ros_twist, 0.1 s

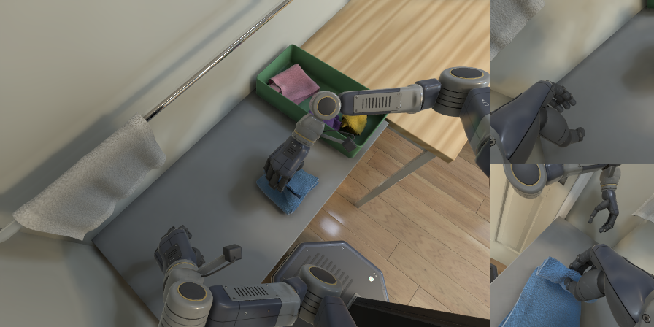R 413 -63 75, -8 28 -96, 1 96 28, 3, tips 17 42 122, 20 60 126, 4 59 125, -13 53 122, -28 55 110. L 462 216 129, -2 -10 -99, -98 18 0, 45, tips 15 -17 124, 21 -77 125, 4 -77 125, -12 -77 122, -28 -80 109. Camera 315 171 775, 28 -28 -92, -74 -67 -3

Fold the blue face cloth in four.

right_twist: {linear: {x: -0.002, y: -0.071, z: -0.032}, angular: {x: 0.20, y: -0.01, z: 0.01}}
right_gripper: {position: 0.000}
right_thumb: {thumb_x: 0.000, thumb_y: 0.000, thumb_z: 0.000}
right_index: {index_x: 0.000, index_y: 0.000, index_z: 0.000}
right_middle: {middle_x: 0.000, middle_y: 0.000, middle_z: 0.000}
right_ring: {ring_x: 0.000, ring_y: 0.000, ring_z: 0.000}
right_little: {little_x: 0.000, little_y: 0.000, little_z: 0.000}
left_twist: {linear: {x: 0.000, y: 0.000, z: 0.000}, angular: {x: 0.00, y: 0.00, z: 0.00}}
left_gripper: {position: 0.045}
left_thumb: {thumb_x: 0.000, thumb_y: 0.000, thumb_z: 0.000}
left_index: {index_x: 0.000, index_y: 0.000, index_z: 0.000}
left_middle: {middle_x: 0.000, middle_y: 0.000, middle_z: 0.000}
left_ring: {ring_x: 0.000, ring_y: 0.000, ring_z: 0.000}
left_little: {little_x: 0.000, little_y: 0.000, little_z: 0.000}
